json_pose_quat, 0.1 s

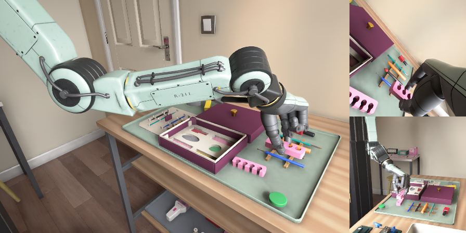R 659 -359 101, 17 -21 -96, 96 24 11, 12, tips 20 34 149, 21 76 150, 8 53 78, -14 50 70. Camera 206 -623 422, 42 79 -45, 86 -50 -7
{"arm": {"position": [0.659, -0.359, 0.101], "rotation": [0.133, 0.615, 0.776, -0.032], "gripper": 0.012, "thumb": [0.020, 0.034, 0.149], "index": [0.021, 0.076, 0.150], "middle": [0.008, 0.053, 0.078], "ring": [-0.014, 0.050, 0.070]}}

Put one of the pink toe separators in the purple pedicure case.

{"arm": {"position": [0.651, -0.308, 0.112], "rotation": [0.147, 0.617, 0.773, 0.009], "gripper": 0.000, "thumb": [0.020, 0.039, 0.148], "index": [0.022, 0.070, 0.149], "middle": [0.008, 0.052, 0.079]}}
